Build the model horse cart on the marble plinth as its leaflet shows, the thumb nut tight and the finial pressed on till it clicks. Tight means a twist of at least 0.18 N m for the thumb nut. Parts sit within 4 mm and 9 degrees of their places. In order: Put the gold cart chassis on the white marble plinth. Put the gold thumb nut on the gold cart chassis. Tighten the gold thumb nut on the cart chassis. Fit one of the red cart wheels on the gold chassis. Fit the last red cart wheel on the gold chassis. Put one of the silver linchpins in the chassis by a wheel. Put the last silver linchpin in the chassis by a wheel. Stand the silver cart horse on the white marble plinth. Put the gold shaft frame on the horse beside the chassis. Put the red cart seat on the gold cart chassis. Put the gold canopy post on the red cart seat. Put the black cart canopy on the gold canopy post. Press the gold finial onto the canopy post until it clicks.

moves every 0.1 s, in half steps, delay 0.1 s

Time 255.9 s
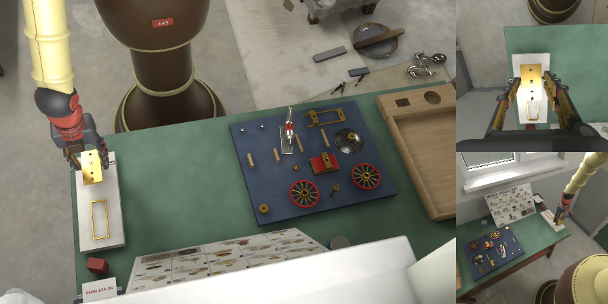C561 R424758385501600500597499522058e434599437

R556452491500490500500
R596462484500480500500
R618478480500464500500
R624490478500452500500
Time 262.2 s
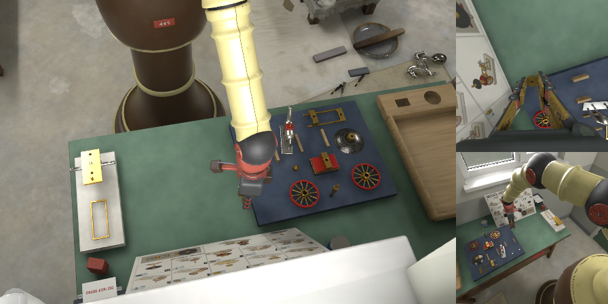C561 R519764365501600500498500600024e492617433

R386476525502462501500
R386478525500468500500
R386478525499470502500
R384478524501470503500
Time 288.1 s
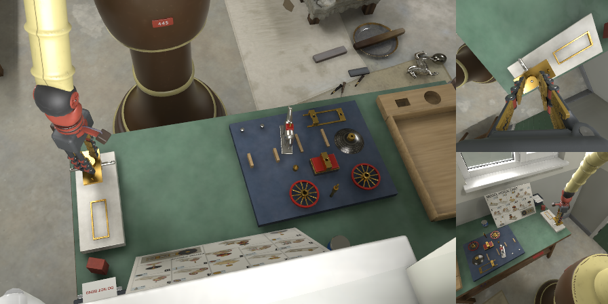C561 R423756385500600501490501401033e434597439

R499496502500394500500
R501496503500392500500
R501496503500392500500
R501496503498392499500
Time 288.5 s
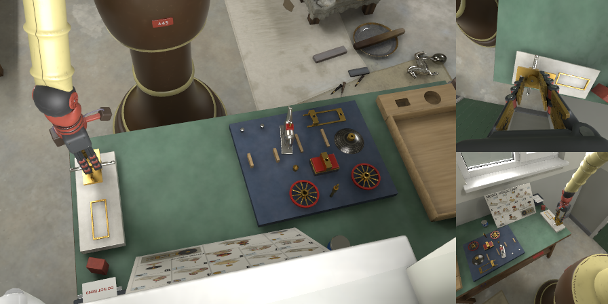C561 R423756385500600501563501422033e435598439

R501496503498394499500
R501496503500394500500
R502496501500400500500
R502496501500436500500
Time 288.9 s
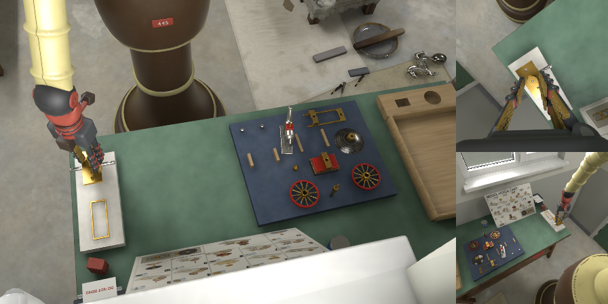C561 R423756385500600501599500488033e435597439

R501496503500476500500
hold
R501496503500500500481
hold
hold
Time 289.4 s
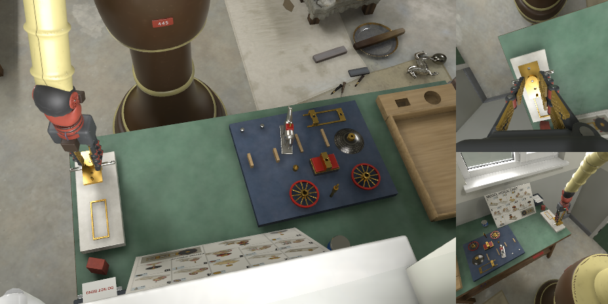C561 R423756385500600501600500499033e434598439

hold
hold
hold
hold
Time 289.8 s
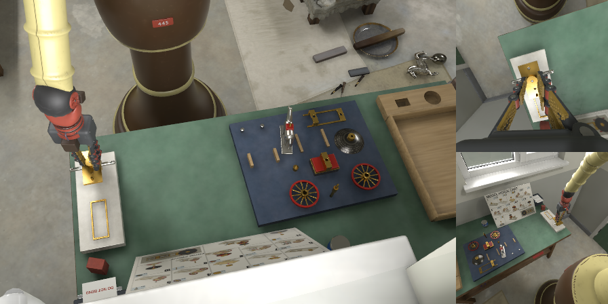C561 R423756385500600501600500499024e434598439

hold
hold
hold
R501496503500540500500
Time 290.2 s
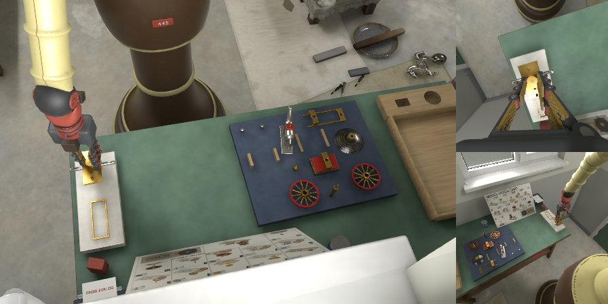C561 R423756385500600501600500499024e434598439

R501496503500580500500
R501496503499596502500
R501496503499596502500
R501496503499596502500
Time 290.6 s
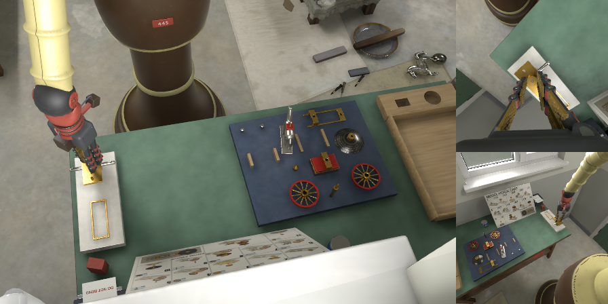C561 R423756385500600501580500440024e434597439

R501496503502596501500
R501496503502596501500
R501496503501598503500
R501496503501598503500
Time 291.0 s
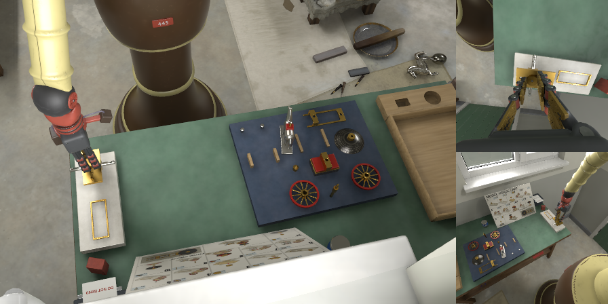C561 R423756385501600501530500405024e434598439

R501496503501594503500
R501496503499580502500
R501496503500566500500
R501496503500560500500
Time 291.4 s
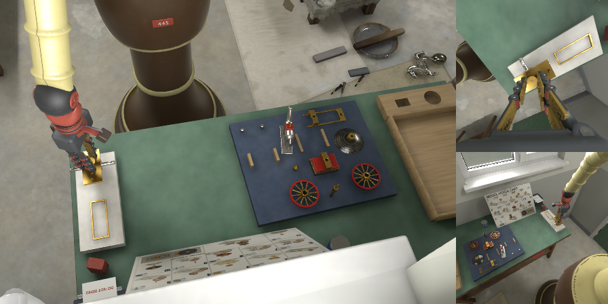C561 R423756385500600501468501405024e435598440

R501496503500554500500
R501496503499534502500
R501496503499514502500
hold
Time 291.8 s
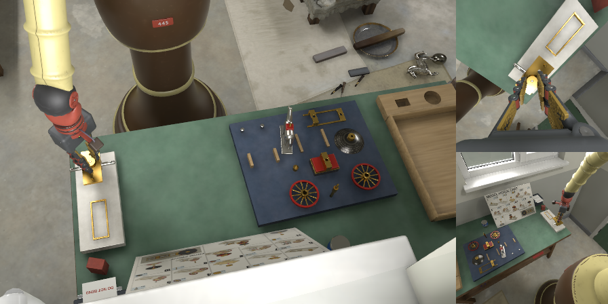C561 R423756385500600500441500419024e435597440

R501496503500502500500
hold
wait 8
R501496503500510500500
R501496503500518500500
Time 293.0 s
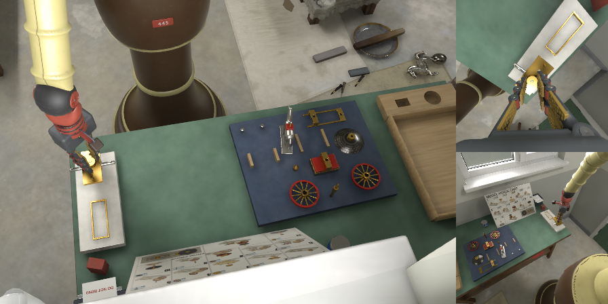C561 R423756385500600500439500420024e435597440

hold
R501496503500506500500
hold
hold
hold
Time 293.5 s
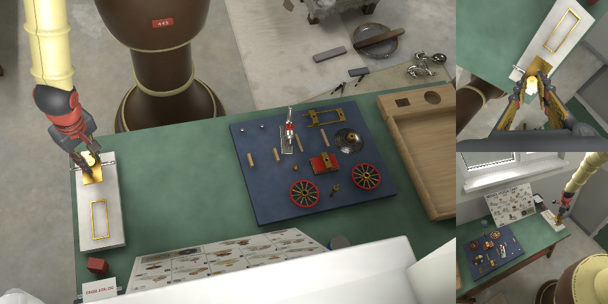C561 R423756385500600500435500424024e434597440

R501496503500510500500
R501496503502518501500
R501496503502516501500
hold
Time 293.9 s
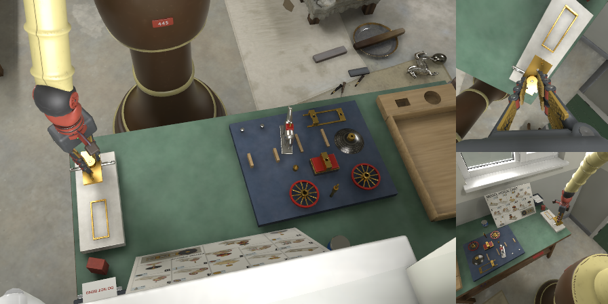C561 R423756385500600501430501429024e435598439

hold
hold
hold
R501496503500500500511
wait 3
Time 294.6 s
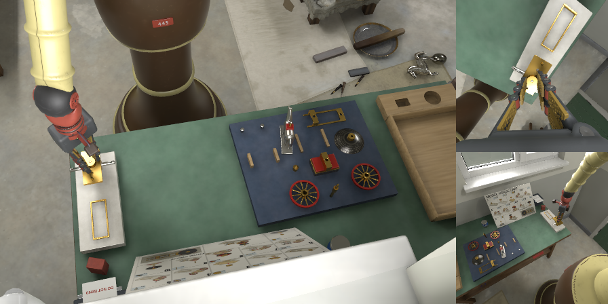C561 R423756385500600501429501430026e435598439

hold
hold
hold
hold
R511478501
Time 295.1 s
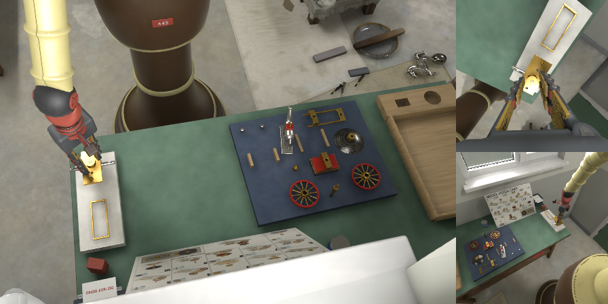C561 R423756385500600501429501430035e435598439

R530462499498500499540
R567464496496494494540
R603482496495486488540
R624496491492478480540
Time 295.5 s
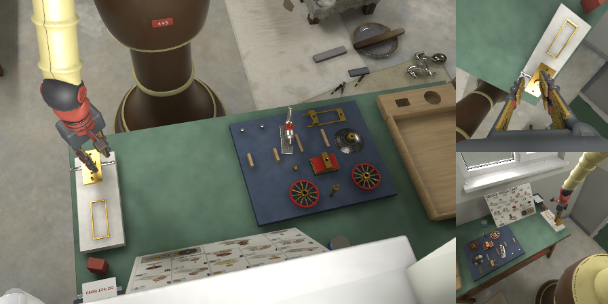C561 R436751384504600499432502426037e441593441

R629504489490472475540
R627508489489472474540
R627508489489476477540
R628510491489478477534
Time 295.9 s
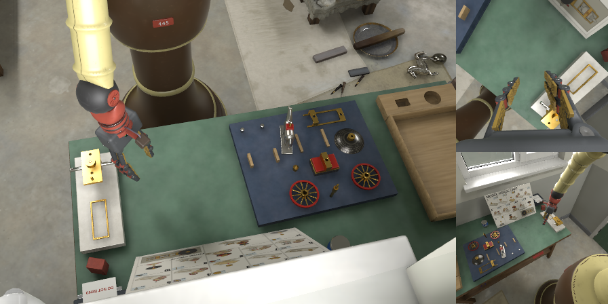C561 R463753381520598495448506415069e451595441

R629510489489478477500
R629510489489478477500
R629508489491478478500
R628508491490478479500
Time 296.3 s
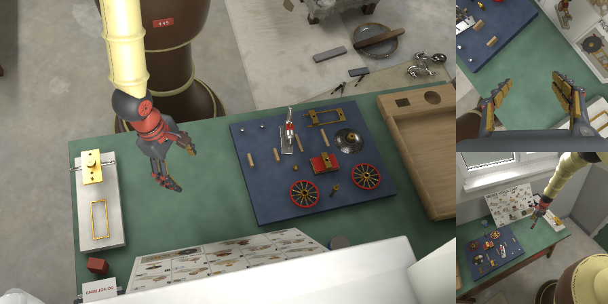C561 R487755379534594493462507408094e458600440

R628508491489478478500
R628510491489478477500
R629508489489478477500
R628510491489478477500
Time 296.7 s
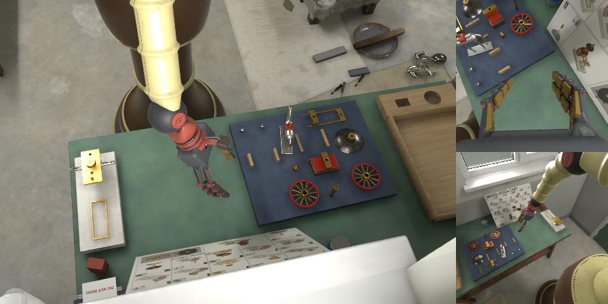C561 R518758376549587494480505402094e471611439

R626510490489478477500
R626510490489474474500
R624508489486470470500
R619512491489474474500
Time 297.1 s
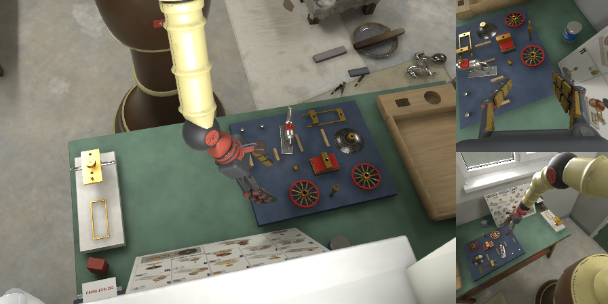C561 R545760374564577499500499400094e481624437

R609516493490482479500
R583520495
R553520498496498494500
R523510498
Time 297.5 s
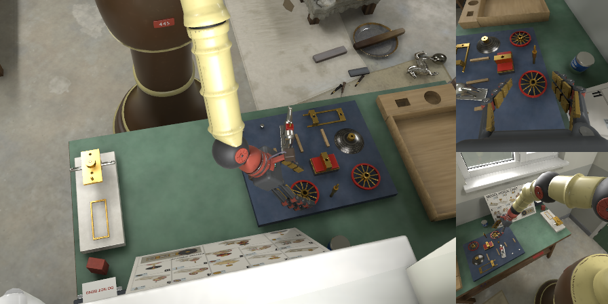C561 R563765372570571502508495400094e489636436

hold
hold
R497496501
hold
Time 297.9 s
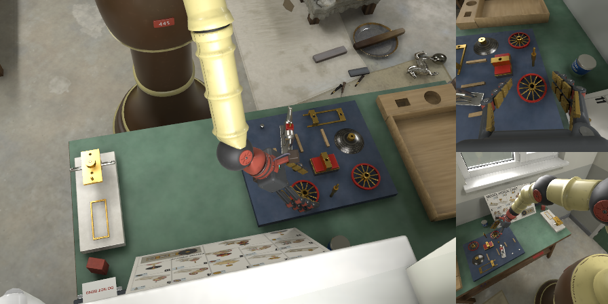C561 R564766372571571502508495400094e490637436

hold
hold
R495496502
hold
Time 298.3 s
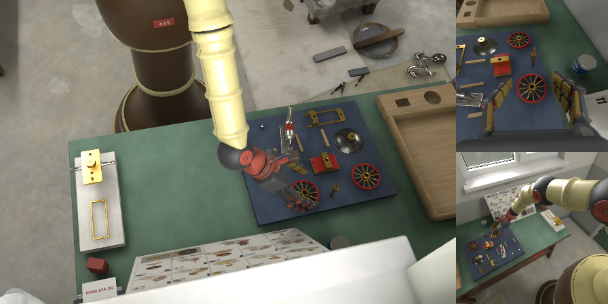C561 R564766372571571502508495400094e490638436

hold
hold
R499508502
R499518502
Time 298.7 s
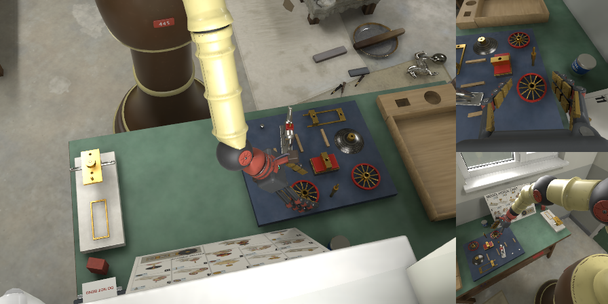C561 R564767372571571502508495400094e490638436

R499524502
R498518499
R497508501
R495500504500500500500
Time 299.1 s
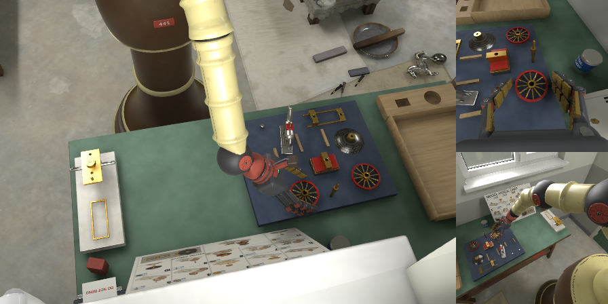C561 R564772372571571502508495400094e490643436

hold
R498494504500500500473
R499496502
hold
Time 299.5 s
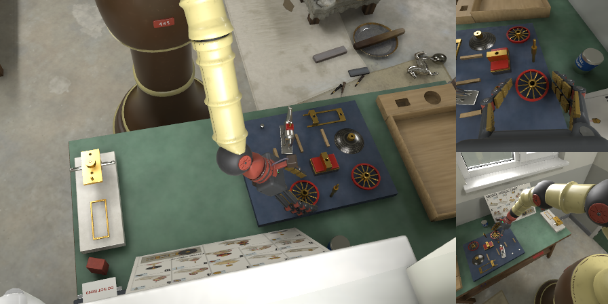C561 R564771372571571502508495400094e490643436

hold
hold
hold
hold
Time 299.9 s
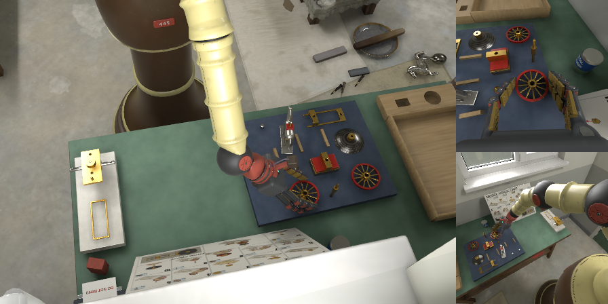C561 R564771372571571502508495400079e490643436

hold
hold
hold
hold
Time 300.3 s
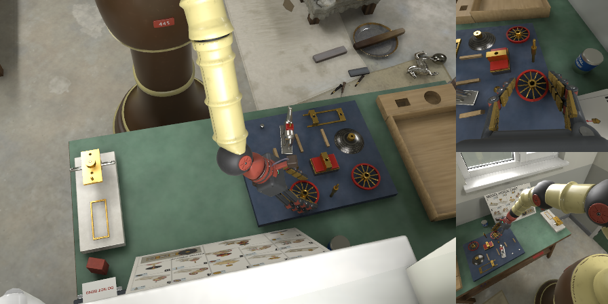C561 R564771372571571502508495400078e490643436

hold
hold
hold
R496494503
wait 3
R487476504
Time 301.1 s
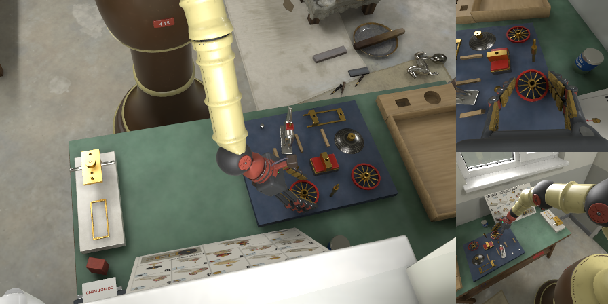C561 R564771372571571502508495400078e490643436

R470458507500500500500
R436452510501498507500
R409462519500496518500
R399476518498492539500
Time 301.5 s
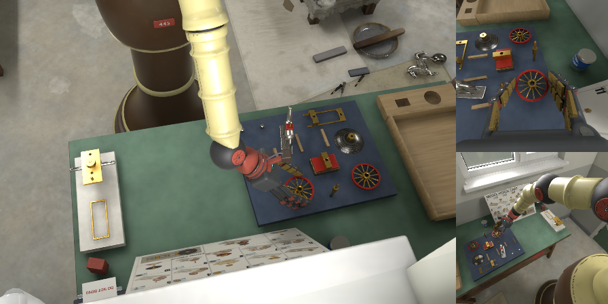C561 R555765374568573502509495400078e485630436

R396488519498488557500
R389492515498488562500
R379494517497488559500
R371496519497488555500
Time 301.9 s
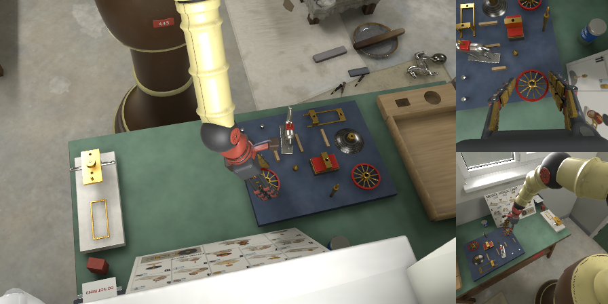C561 R532763377537593504516498401078e485615437

R368494520498490553500
R367494522498490553500
R369494519496490552500
R371494519498490553500
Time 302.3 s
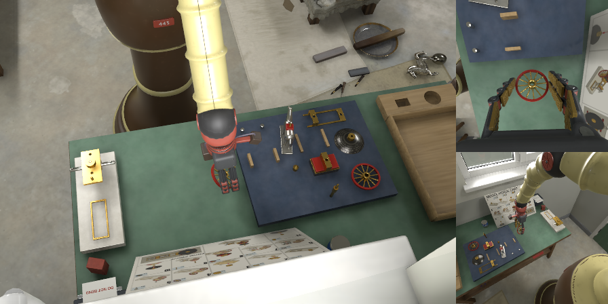C561 R509763381506600504522503403078e484608438

R371494519498490553500
R369494519495490554500
R371494519496490556500
R378494519496488561500
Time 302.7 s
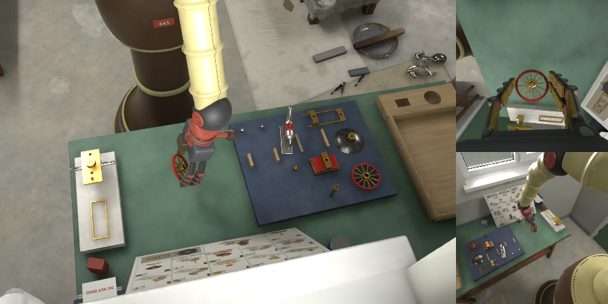C561 R482763385471596502527510404078e484608439

R389496515496488565500
R398500515495488554500
R405502514496492538500
R420508511496496521500
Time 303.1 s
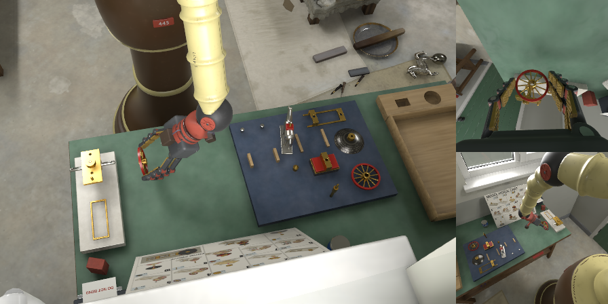C561 R456763389433574496528520406078e485619438

R444514509498498508500
R470512505
R489504503
hold
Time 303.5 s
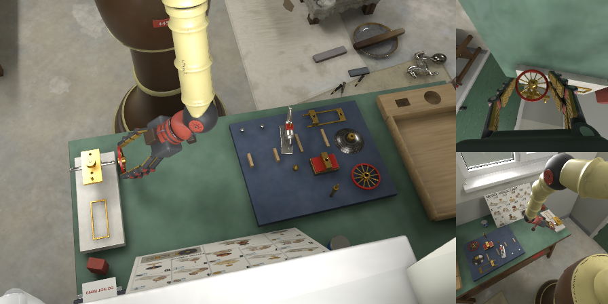C561 R446765390429570495528521406078e482622437

hold
hold
hold
R497496501
R496496498
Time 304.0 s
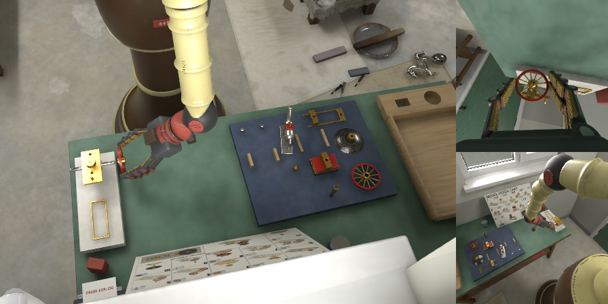C561 R446765390429570494528521406078e482621437

R493496496
R489496499
R487496500
R487496500
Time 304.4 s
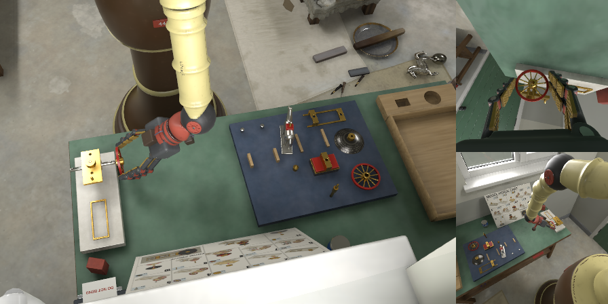C561 R444765390429570494528521406078e481621437

R487496498
R487496498
R487496498
R487496500
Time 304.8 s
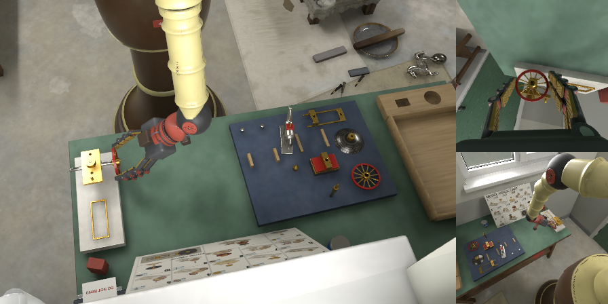C561 R442765389429570494528521406078e479621437

R488496501
R489498499
R487498498
R487496498
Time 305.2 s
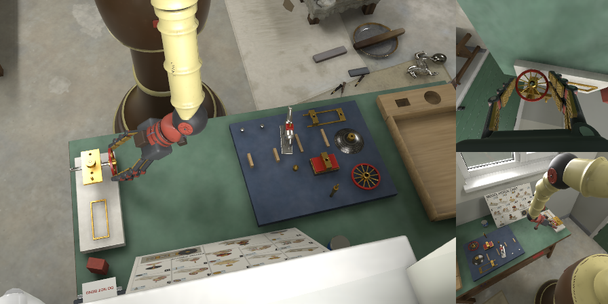C561 R440765388429570495528521406078e477622436

R487496498
R487496498
R487496498
R487496498
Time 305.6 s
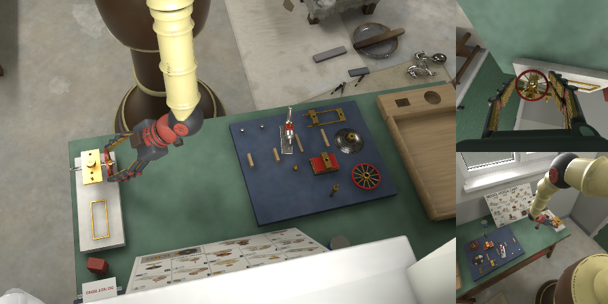C561 R437765388429570495528521406078e476621436

R489496499
R489498499
R489496499
R487496498
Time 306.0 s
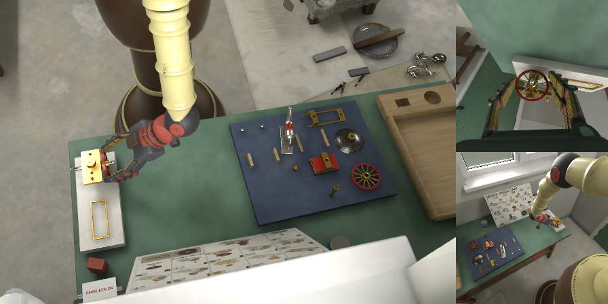C561 R436765387429570495528521406078e475622436

R487496498499500502500
R497496501500500500500
R499496502500500500500
hold
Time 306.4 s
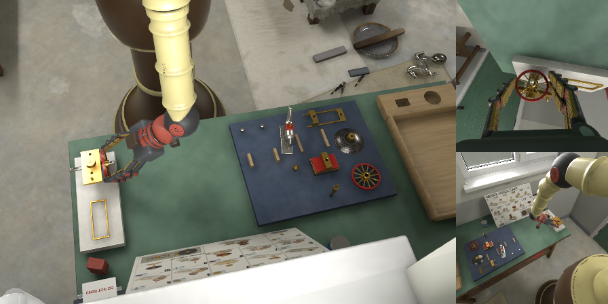C561 R436765387429570495527521406078e474621436

hold
hold
hold
R497498501499500502511
hold
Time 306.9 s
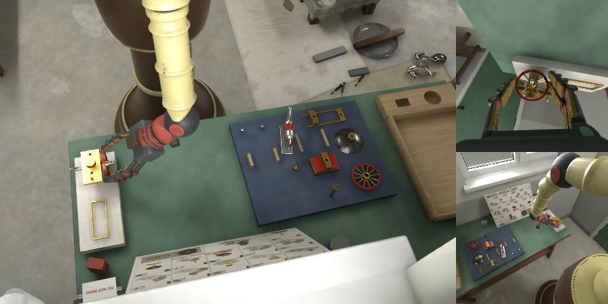C561 R436765387429570495527521406078e475622436

hold
hold
hold
hold
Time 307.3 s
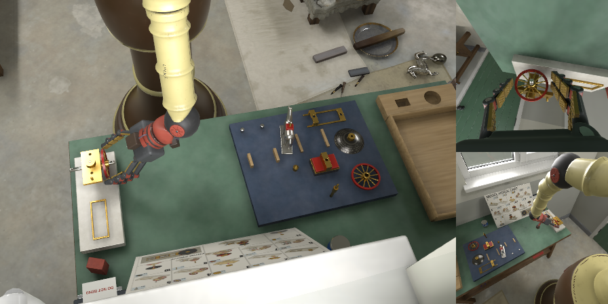C561 R435765387428570495527521406089e475622436

hold
hold
hold
R515478505
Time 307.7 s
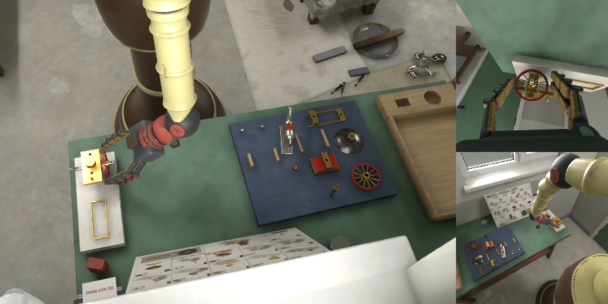C561 R435765387428570495527521406089e475622436

R534458508500500500505
R559440508
R576438510500498500500
R600454502500488496500
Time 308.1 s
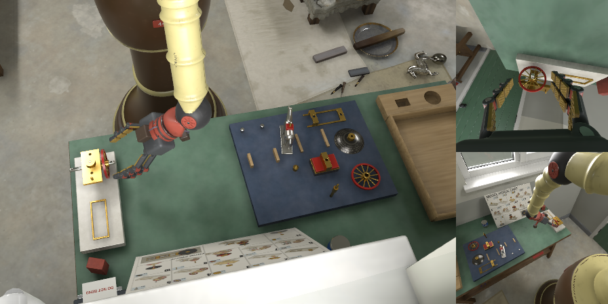C561 R447755389429570493528520406094e482613440

R616478501499478493500
R624494498499474493500
R626498499500474491500
R624498498500476491500
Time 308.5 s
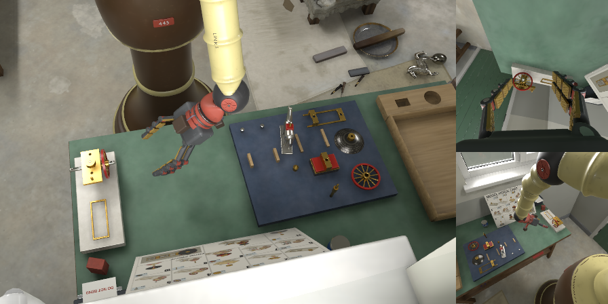C561 R473753388434573481545518413094e495610447

R624498498499478493500
R624498498499478493500
R626498499500478491500
R624498498500478491500
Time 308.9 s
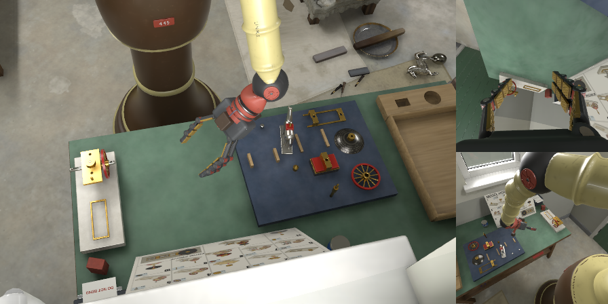C561 R499753388442576471559515421094e508610453

R624498498500478491500
R624498498497478492500
R626496499497478492500
R625498501500478491500
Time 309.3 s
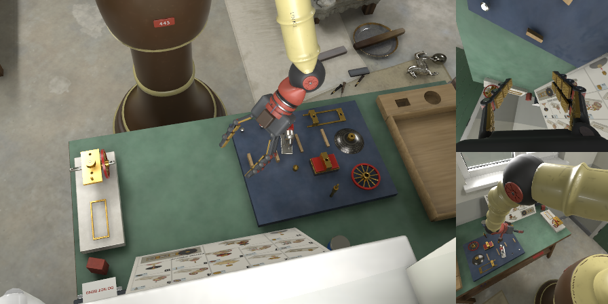C561 R526753387451578462572511431094e519613459

R624496498500478491500
R624498498498476490500
R624498498497476492500
R623496500499478493500
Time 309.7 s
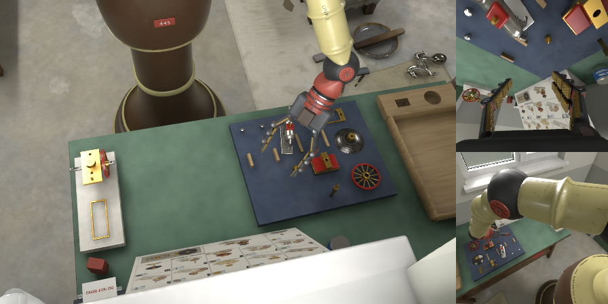C561 R553753387462580454582507444094e528617464

R624496498500478491500
R624496498498478490500
R623498500498476490500e543544513
R624502498497468487500e539542511
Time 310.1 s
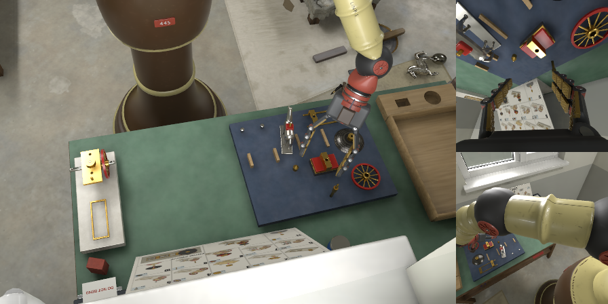C561 R580753386473581449590503458094e537624468

R624508498497464487500
R613528499498474490500
R599542499
R563552501
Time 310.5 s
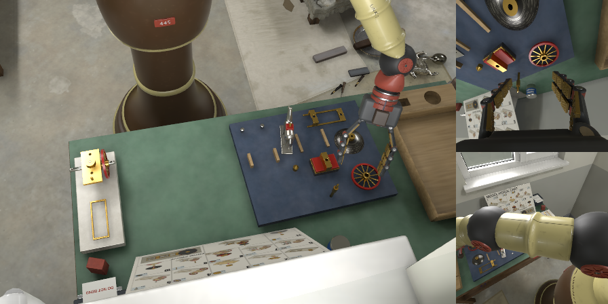C561 R605759386487582445596498473094e544637470

R529548501
R502526501
Re497540501
hold
